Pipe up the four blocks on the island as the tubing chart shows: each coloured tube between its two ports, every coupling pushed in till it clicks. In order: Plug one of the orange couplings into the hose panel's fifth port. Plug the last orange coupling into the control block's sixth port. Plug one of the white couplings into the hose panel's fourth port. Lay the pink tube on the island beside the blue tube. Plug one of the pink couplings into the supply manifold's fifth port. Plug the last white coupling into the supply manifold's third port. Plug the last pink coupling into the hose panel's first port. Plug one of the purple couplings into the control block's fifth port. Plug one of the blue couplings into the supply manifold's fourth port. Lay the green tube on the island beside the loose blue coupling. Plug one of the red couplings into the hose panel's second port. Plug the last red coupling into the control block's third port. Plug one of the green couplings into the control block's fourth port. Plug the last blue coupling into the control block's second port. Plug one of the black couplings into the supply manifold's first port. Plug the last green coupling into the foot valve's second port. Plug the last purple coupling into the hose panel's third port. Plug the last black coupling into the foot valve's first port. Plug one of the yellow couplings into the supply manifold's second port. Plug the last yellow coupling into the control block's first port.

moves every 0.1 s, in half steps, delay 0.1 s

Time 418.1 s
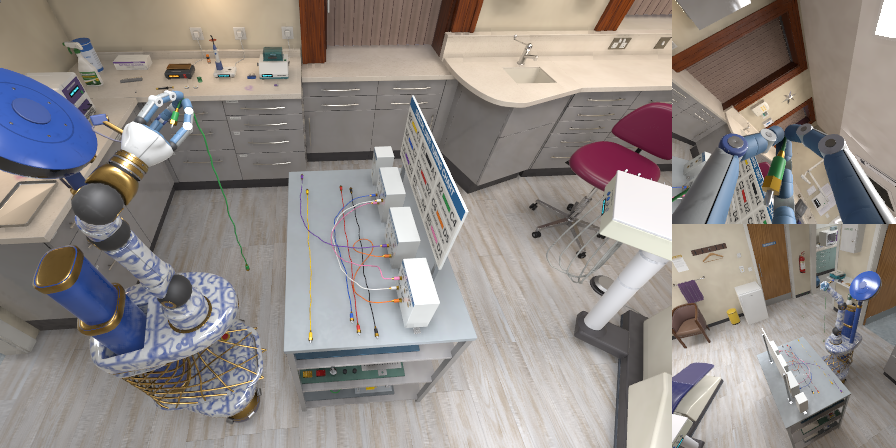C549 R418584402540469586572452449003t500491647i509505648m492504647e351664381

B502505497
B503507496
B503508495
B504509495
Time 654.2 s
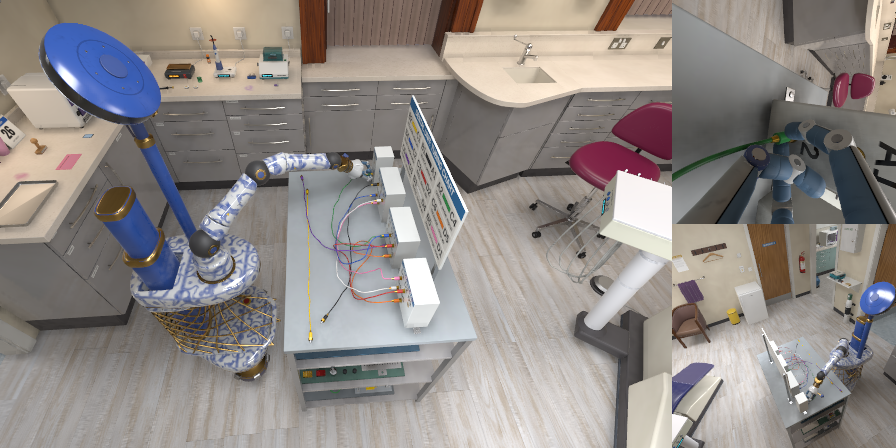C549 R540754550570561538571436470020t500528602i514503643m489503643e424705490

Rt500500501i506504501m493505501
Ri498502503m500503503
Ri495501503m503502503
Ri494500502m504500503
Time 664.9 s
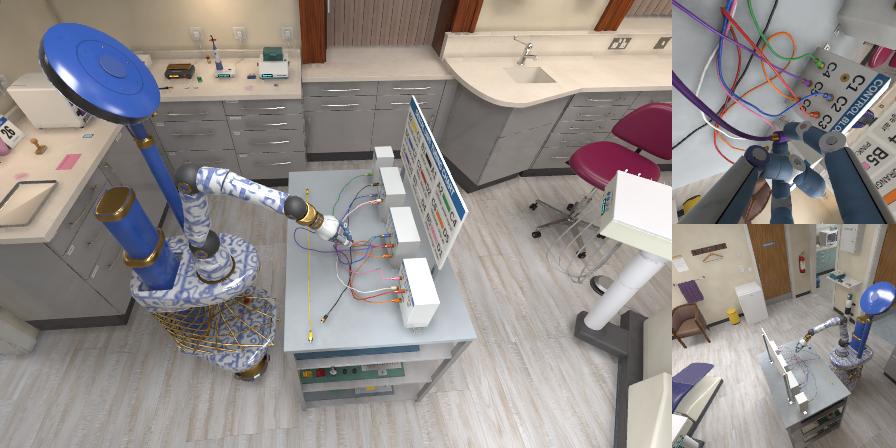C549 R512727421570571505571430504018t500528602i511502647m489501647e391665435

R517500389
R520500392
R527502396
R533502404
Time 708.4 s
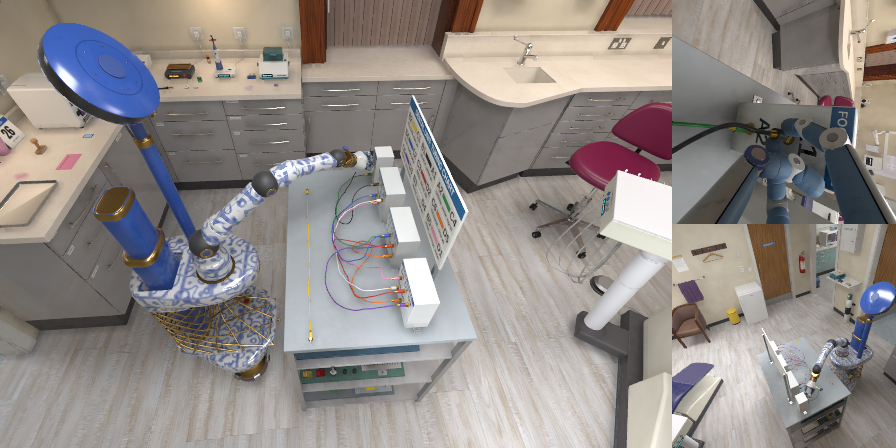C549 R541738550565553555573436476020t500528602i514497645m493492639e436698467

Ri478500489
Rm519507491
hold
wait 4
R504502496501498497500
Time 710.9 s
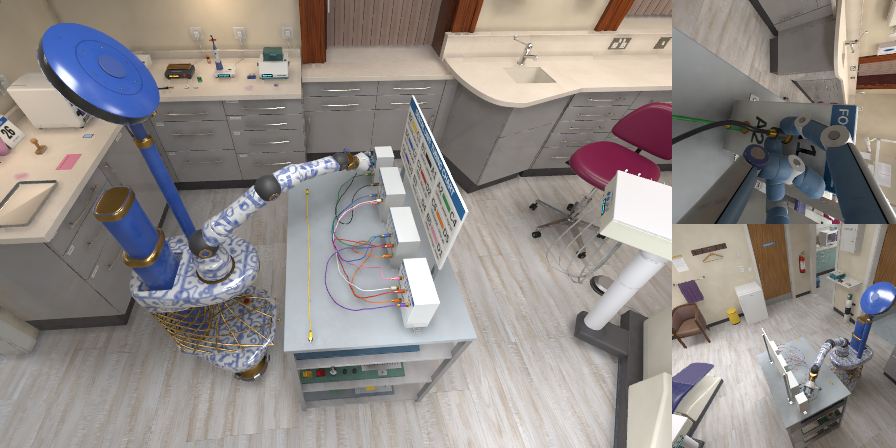C549 R543738550564550559571433480022t500528601i516495643m494490637e439700464

R491502500
R482502500
R479500499
R484498499
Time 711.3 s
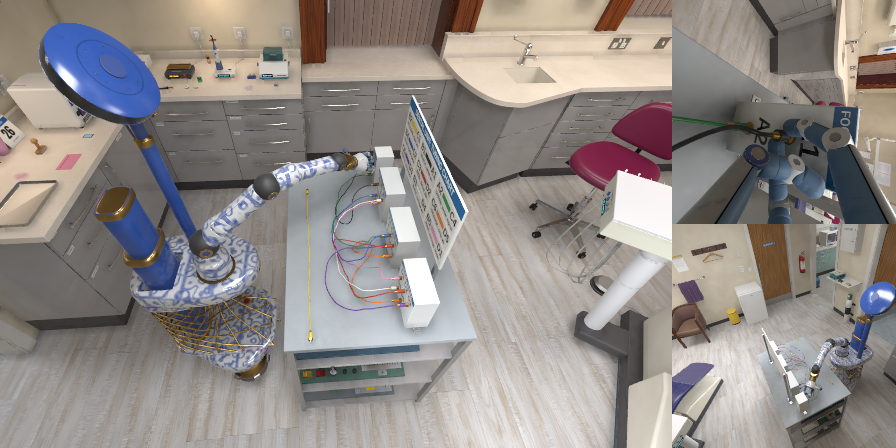C549 R541739550564550559571433479018t500528601i515500645m493496640e438698463

hold
R492496497
hold
Rt500500501i500500499m498503501
Ri504501500m489506501
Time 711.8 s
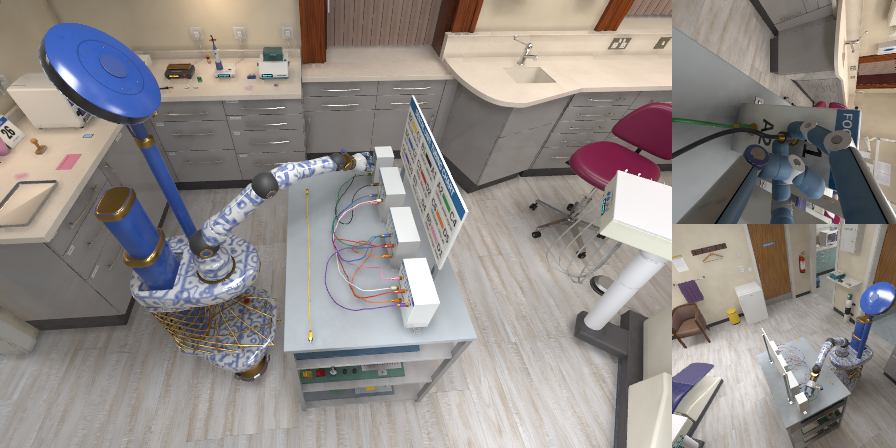C549 R540739550564550559571433479017t500528601i514505647m493500642e437696463

Ri505501499m490505499
Rm490504499
Ri500502500m494505502
Ri498502500m500504504
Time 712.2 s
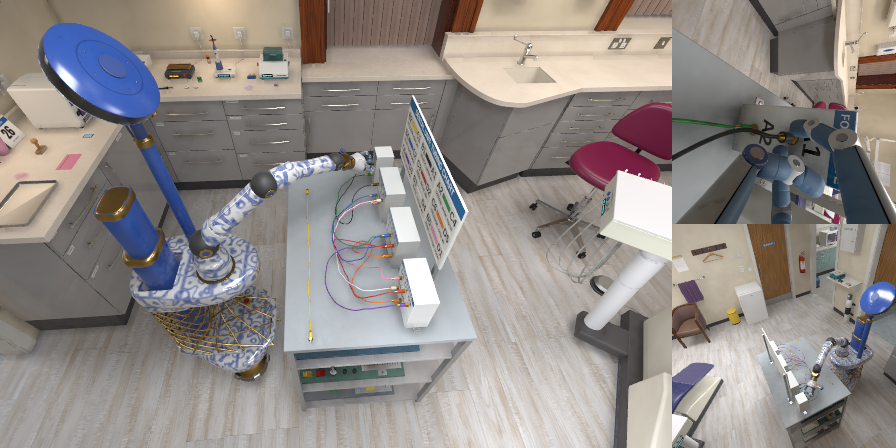C549 R539738550564550559571433480027t500528602i518506646m483504641e436696463

Ri497502501m504502504
Rt500500499m504501503
Rm505500502
Ri499500500m505501502
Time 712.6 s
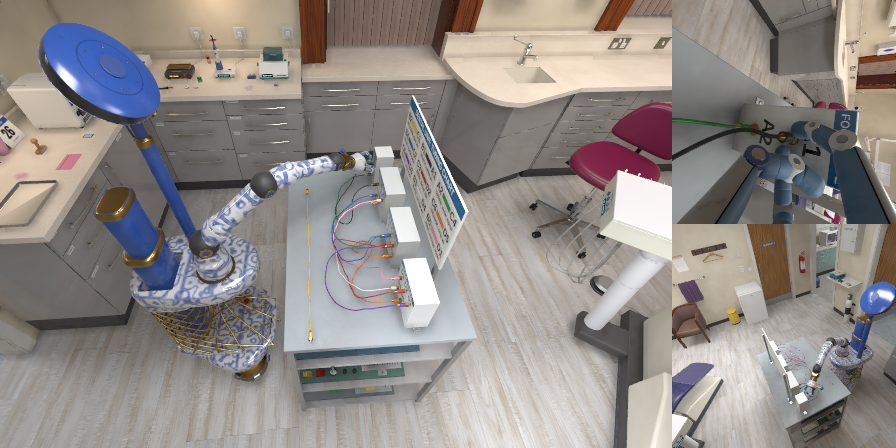C549 R539739550564550559571433480027t500528602i516508647m483508646e436696463

Rt500500501m505501502
Rm503502501
Rm500502499
R499498498m497503498
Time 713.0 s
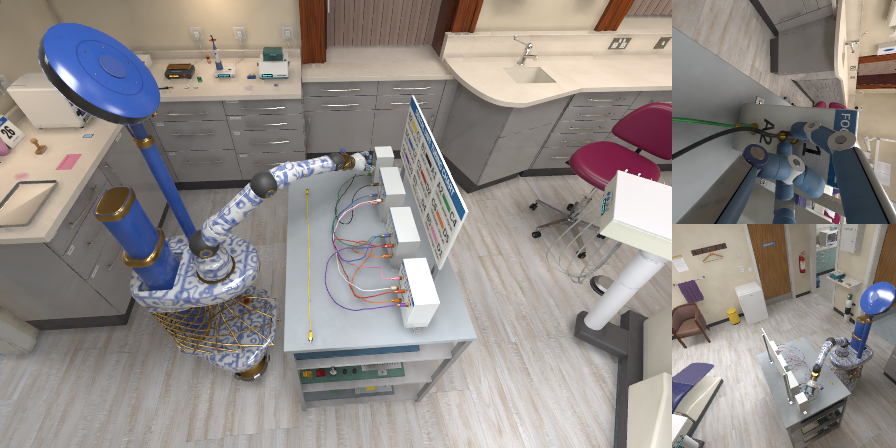C549 R539739550564550559571433479024t500528602i515509647m488508648e436696463

R488484490500498500500m492505498
R474472479497494499500m493503498
R460468473493484499500m498500500
R449472474488476499500m502498501
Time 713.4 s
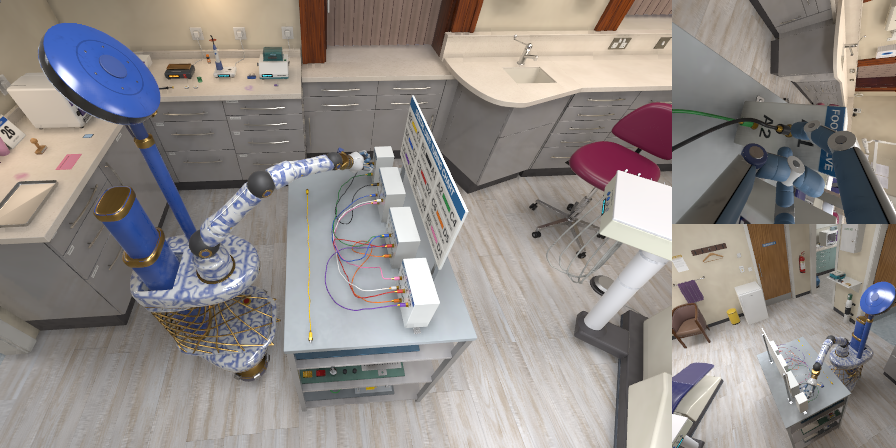C549 R535735547562550560571432483029t500528602i515509647m482511645e434692460

R444476476486470498500m503497501
R437478480486466498500
R436482478487464495500m502499500
R434486479487466495500t500501500
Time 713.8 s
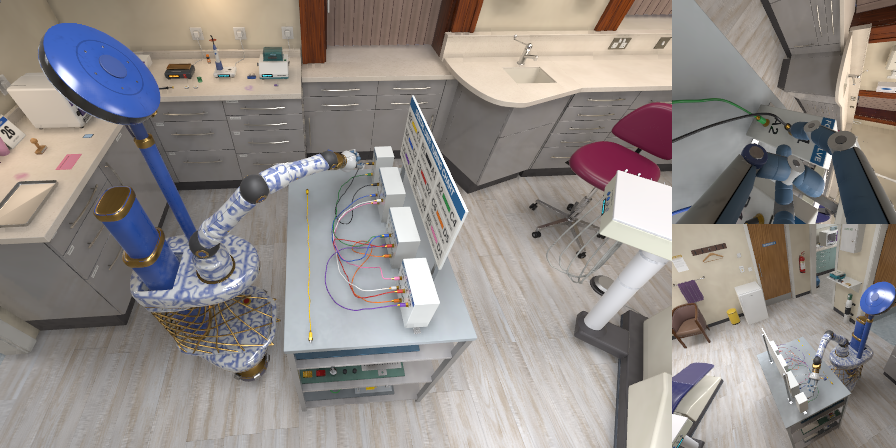C549 R523730542550555567571430505026t500528602i515509647m484509646e432686447

R435488481487466495500
R435492481487464495500
R434494479488464493500
R434496479488466493500
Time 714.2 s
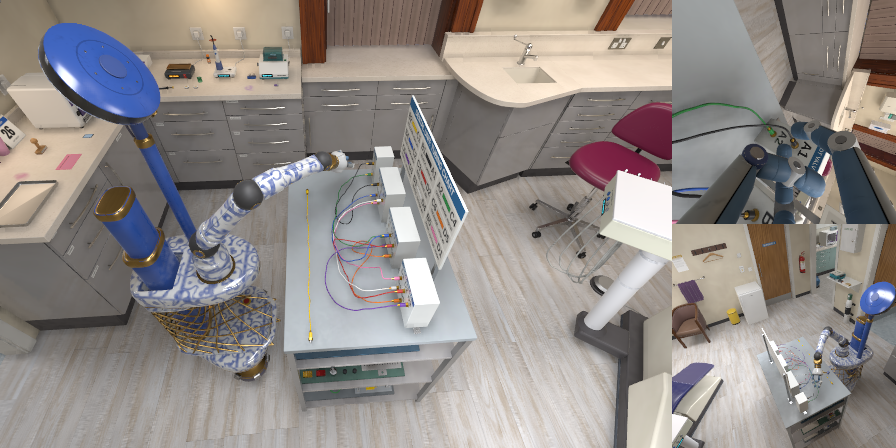C549 R508728538536560572563428528026t500529602i515509647m485509646e429683437

R435500481488466493500
R436504483489466492500
R437508482489466492500e498504459
R437514482491466491500e500508460
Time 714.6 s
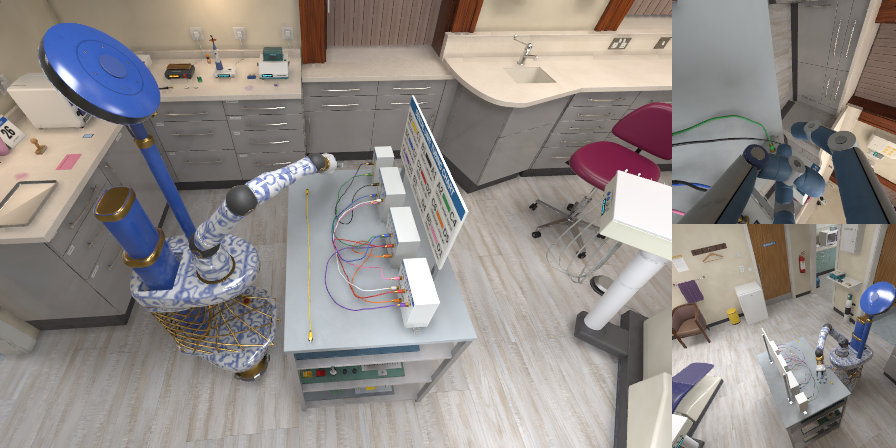C549 R494729534523564574549427548026t500529602i515509647m485509646e425681428

R439524481490464489500
R441530484490464489500
R446538486492466488500
R453544485495466489500
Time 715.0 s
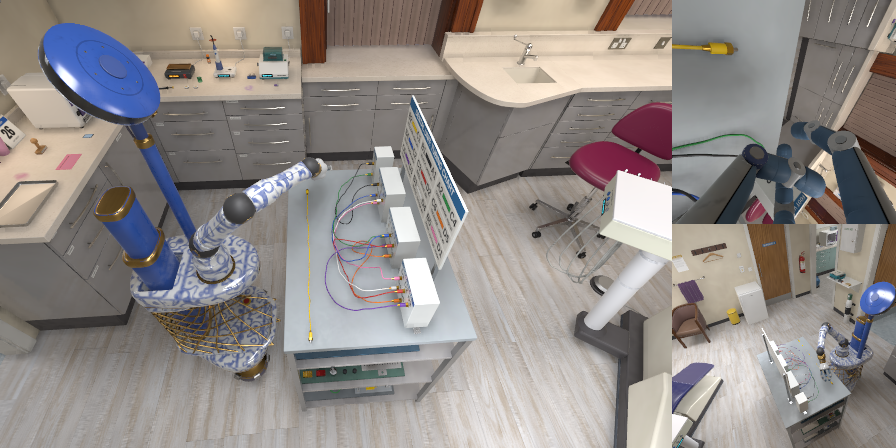C549 R481734530511567573528427563026t500529602i515509647m485509646e425682420

R455550486494466487500
R459552489494466487500
R460554491495468489500
R464554491496472488500
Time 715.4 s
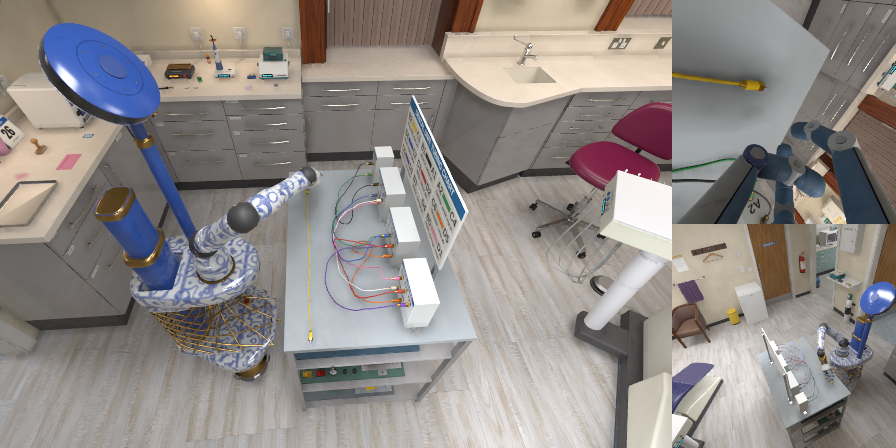C549 R471745527500570572505428569026t500529602i515509647m485509646e428686415

R474552493498484492500
R485548496499494498500
R492530497
R497510499
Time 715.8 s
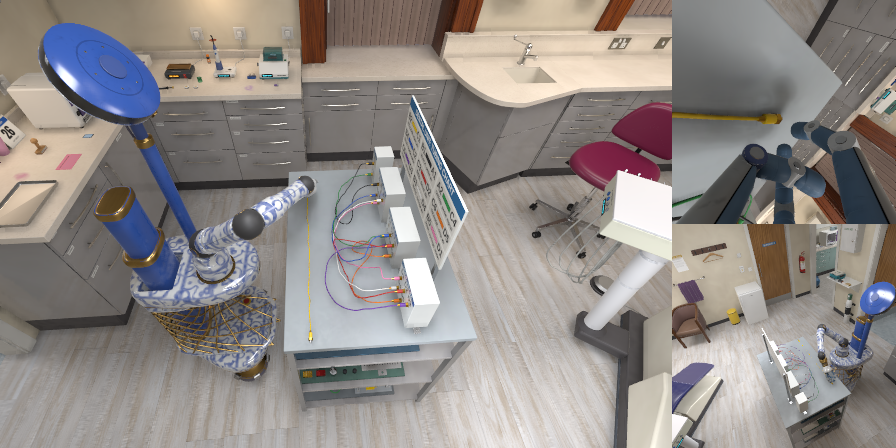C549 R467756526495570571495429570026t500529602i515509647m485509646e431691412

hold
hold
R497518495500502500500
R495534489500504500500
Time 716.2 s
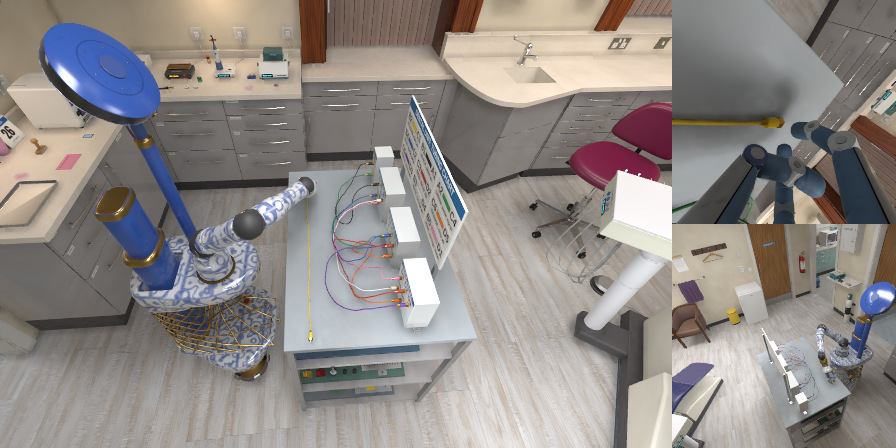C549 R466757526495570571495429570026t500529602i515509647m485509646e432691412

R498538492
R499530498
R499518498
R499506498
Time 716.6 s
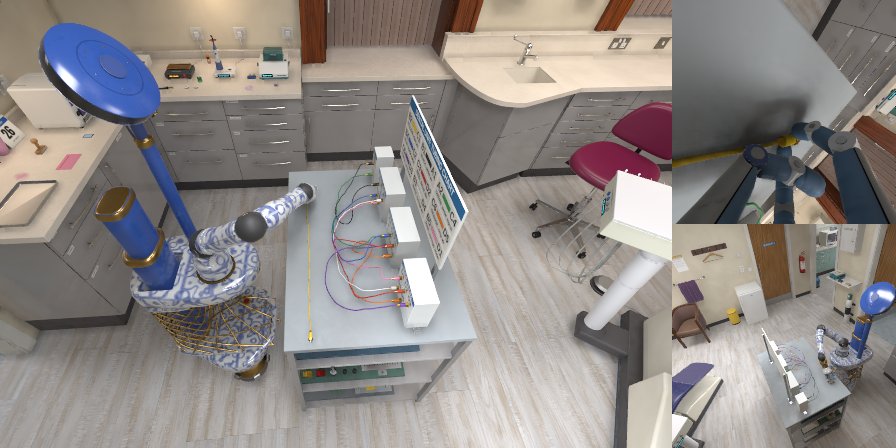C549 R466764524496570571496429570027t500529602i514511647m485510647e433693411

Ri501496499m500497500
Ri502493499m499495500
Ri494489499m507491500
Ri485485490m515487492
Ri484484488
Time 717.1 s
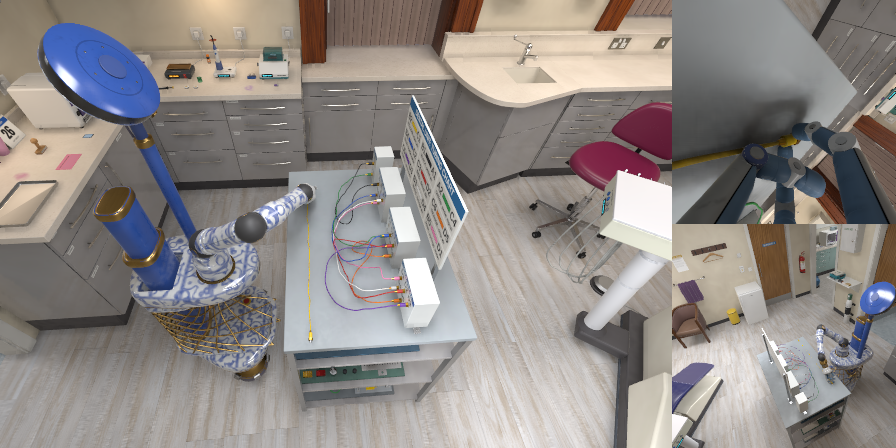C549 R466763524497570571496428570026t500529602i514510648m486509648e433693410

Ri488486489m511489492
Ri490488491
Ri490490493m510491494
hold
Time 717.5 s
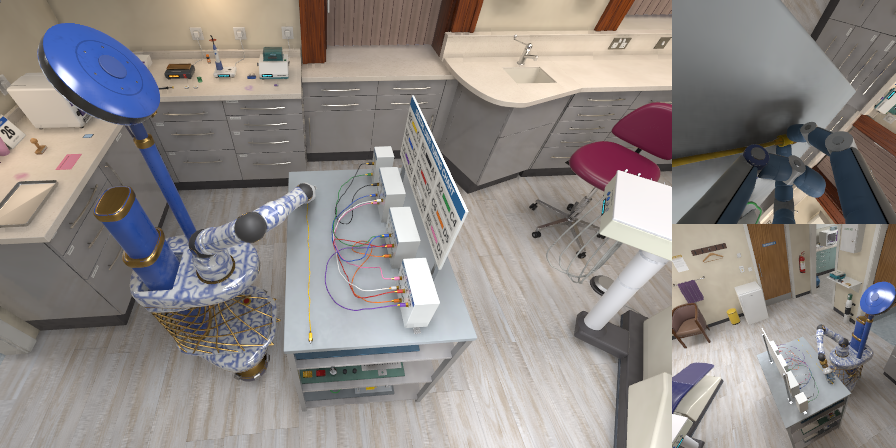C549 R466763525497570572496428570021t500529602i511506645m488507646e433693411

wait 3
R501504497t500499499
R501500497t500499500
hold
Rt500500501i489493494m510494495
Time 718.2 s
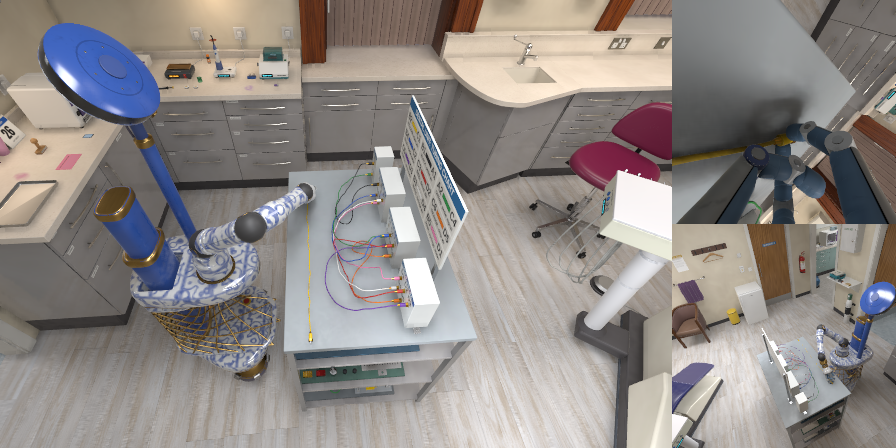C549 R466763524497570571496428570019t500528602i512504645m489505646e433693410

hold
hold
Ri485497495m516495493
Rt500500499m517495492
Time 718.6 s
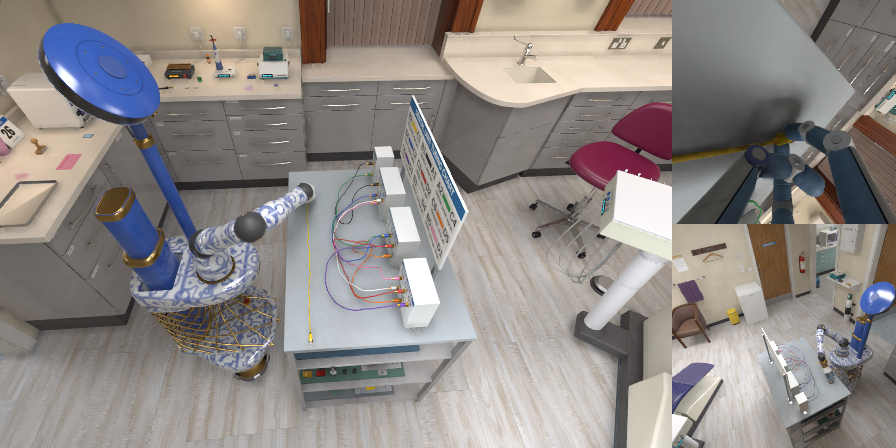C549 R466763524497570571496429570019t500528603i512503645m489504646e433693411

R500504500t500500498i485497495
hold
Ri485496493
hold
Rt500500501i485495493
Rt500500502
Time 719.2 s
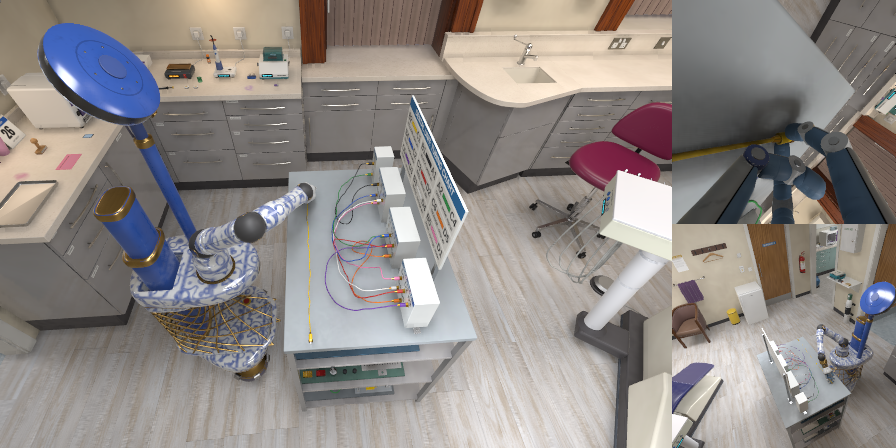C549 R466763524496570571496429570018t500528602i511504646m489504646e433692410

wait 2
Ri508505500m492505500
Rt500500499i509505499m491505499
Rt500500498i509505499m491505499
Ri510504499m491504499
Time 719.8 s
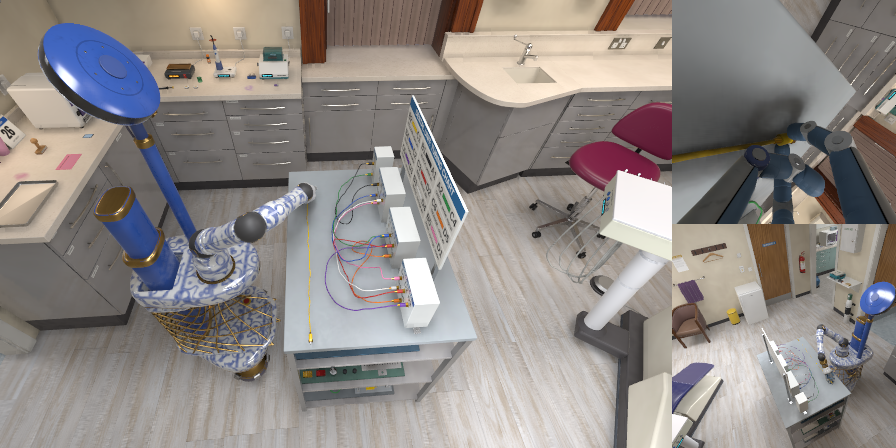C549 R466763524496570571496429570024t500528602i514506645m485506646e433693411

Ri502501501m500501501
Rt500500501i497500501m504500501
Ri494499501m506499501
Rt500500502i495499501
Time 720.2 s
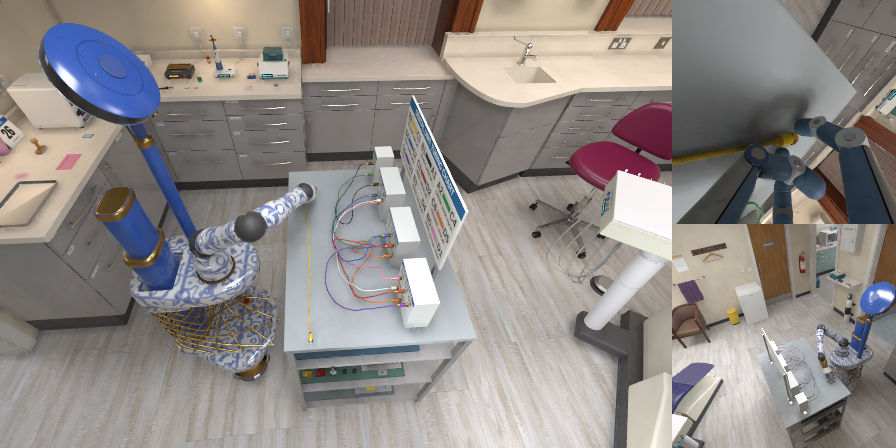C549 R466763524496570571496429570032t500528601i520509646m480509646e433692411

Rt500500501
hold
Ri499500500
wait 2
R500504500
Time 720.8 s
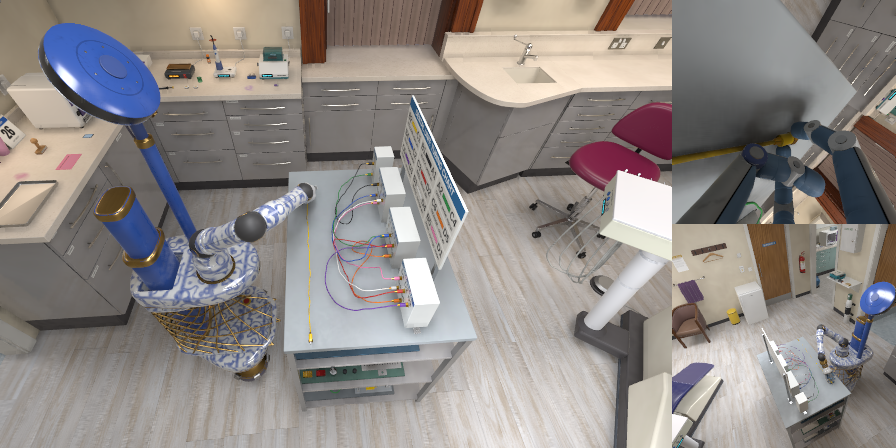C549 R466763524496570571496429570026t500528602i515508647m484508646e433692411

R500508500
hold
Ri500498500m501499501
Ri500496500
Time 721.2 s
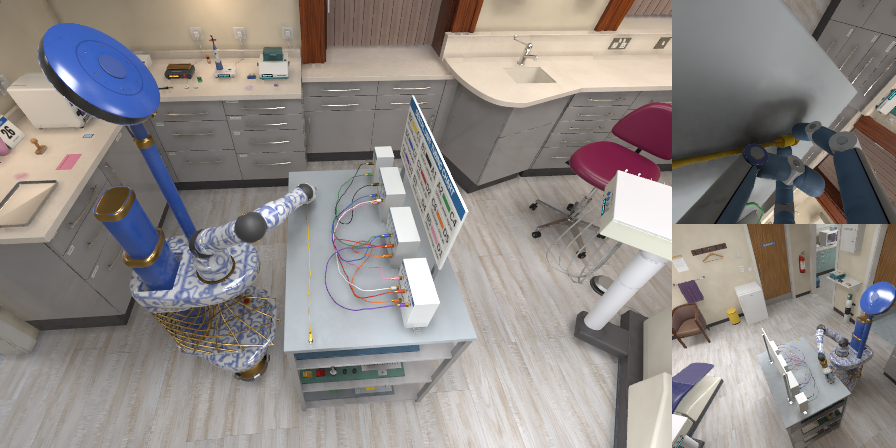C549 R466764524497570571496429570027t500528602i515510647m485510647e433693411

Ri500495499m501497501
Ri500493499m501496500
R499506498i499492498m500495499
R499506494498500501500i499491498m500494499
hold
R500506496
hold
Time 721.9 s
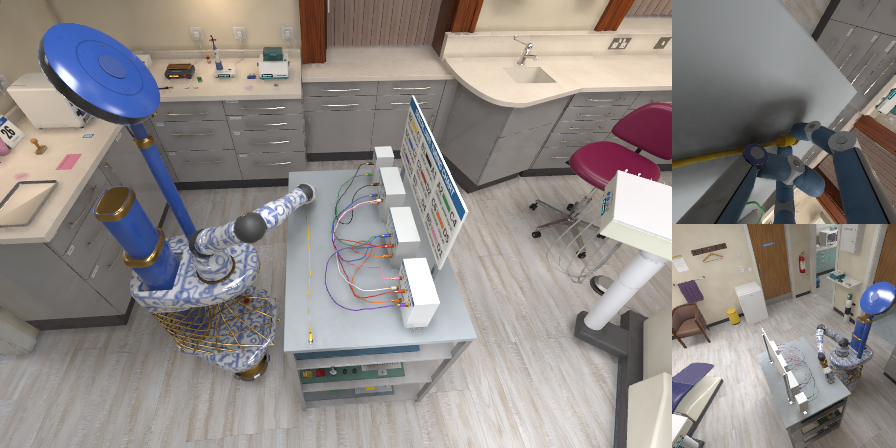C549 R466764524497570571496429570026t500528603i515509647m485509647e433693410

hold
R500504496
hold
R500504496
hold
